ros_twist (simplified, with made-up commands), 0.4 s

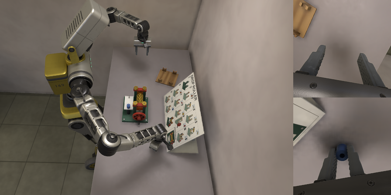R 405 -441 23, 0 0 -100, -68 -73 0, 20. L 450 152 233, 0 0 -100, -97 24 0, 62. Base. Camera 167 -875 1166, 19 56 -80, 97 -24 6

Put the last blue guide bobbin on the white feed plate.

right_twist: {linear: {x: 0.000, y: 0.000, z: 0.007}, angular: {x: 0.00, y: 0.00, z: -0.01}}
right_gripper: {position: 0.000}
left_twist: {linear: {x: 0.000, y: 0.000, z: 0.000}, angular: {x: 0.00, y: 0.00, z: 0.00}}
left_gripper: {position: 0.062}
cmd_vel: {linear: {x: 0.000, y: 0.000}, angular: {z: 0.000}}
